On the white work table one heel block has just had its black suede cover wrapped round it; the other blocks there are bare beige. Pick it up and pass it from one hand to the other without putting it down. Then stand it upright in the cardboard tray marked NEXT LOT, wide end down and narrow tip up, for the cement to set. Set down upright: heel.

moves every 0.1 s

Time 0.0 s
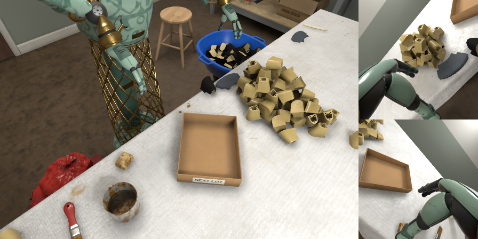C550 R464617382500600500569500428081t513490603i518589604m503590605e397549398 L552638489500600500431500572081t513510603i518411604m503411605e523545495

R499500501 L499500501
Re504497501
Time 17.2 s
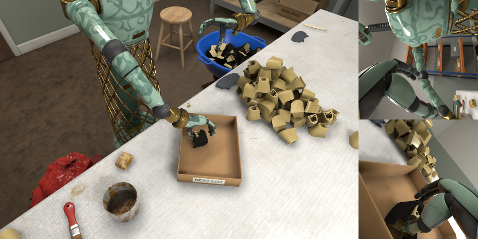C550 R519670373526596492594476523057t512503605i518573606m503572606e451601396 L526618441451548428581556483069t512502604i518420606m503420605e535570486

hold
Ri500502500
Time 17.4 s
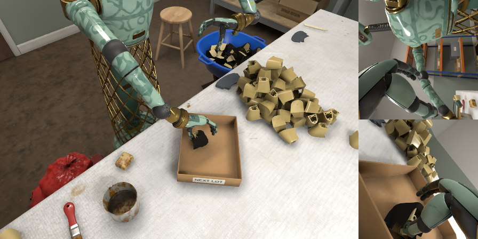C550 R519670373526596492594476523065t512500605i517578605m503578605e451601396 L526618441451548428581556483069t512502604i518420606m503420605e535570486

hold
hold
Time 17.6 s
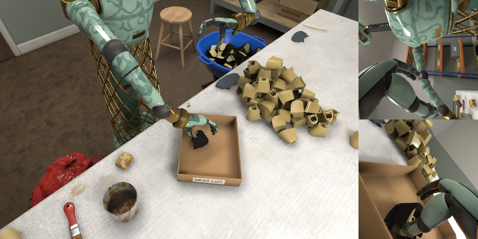C550 R519670373526596492594476523067t512499604i517579605m503578605e451601396 L526618441451548428581556483069t512502604i518420606m503420605e535570486

hold
hold
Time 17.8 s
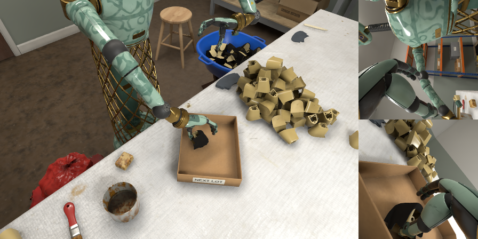C550 R519670373526596492594476523067t512499604i518579605m503578605e451601396 L526618441451548428581556483069t512502604i518420606m503420605e535570486

hold
R496492502
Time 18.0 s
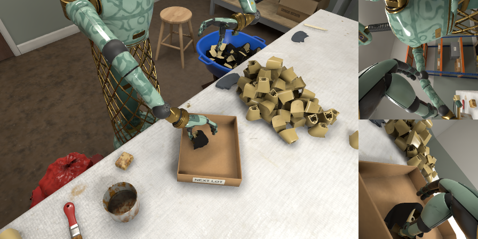C550 R519670373526596492594476523067t512499604i518579605m503578605e451601396 L526618441451548428581556483069t512502604i518420606m503420605e535570486

R495482502
R494473503
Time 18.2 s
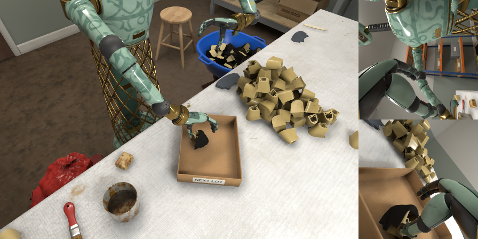C550 R519665373526596492594476523067t512499604i518579605m503578605e451596394 L526618441451548428581556483069t512502604i518420606m503420605e535570486

R493466503
R493463503501500500500
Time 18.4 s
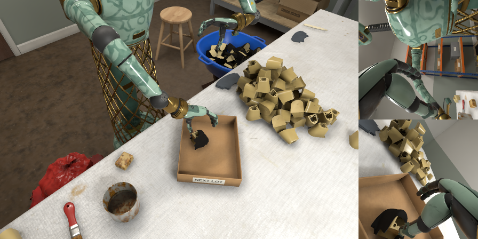C550 R518657374526596492594476522067t512499604i518579605m503578605e449588391 L526618441451548428581556483069t512502604i518420606m503420605e535570486

R493464503e498467501
R494475502
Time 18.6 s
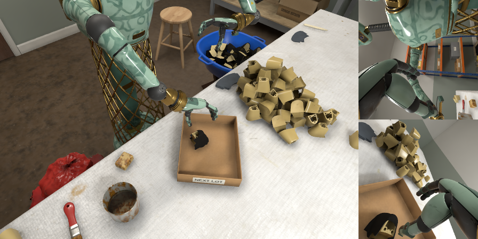C550 R517649374526596492594476522067t512499604i518579605m503578605e447579391 L526618441451548428581556483069t512502604i518420606m503420605e535570486

R496490502
hold
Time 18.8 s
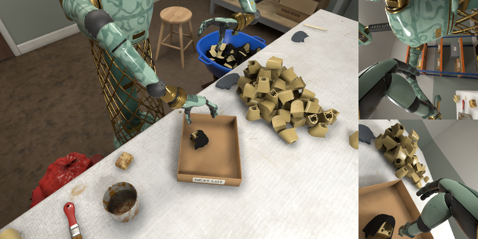C550 R517648374526596492594476522067t512499604i518579605m503578605e447577391 L526618441451548428581556483069t512502604i518420606m503420605e535570486

hold
hold
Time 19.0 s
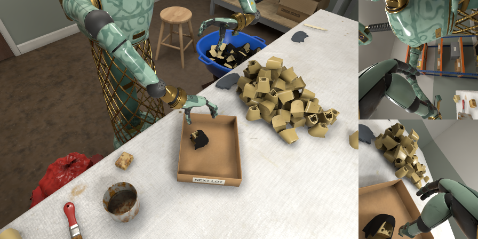C550 R517648374526596493595476522067t512499604i518579605m503578605e447577391 L526618441451548428581556483069t512502604i518420606m503420605e535570486

hold
R498500501
hold
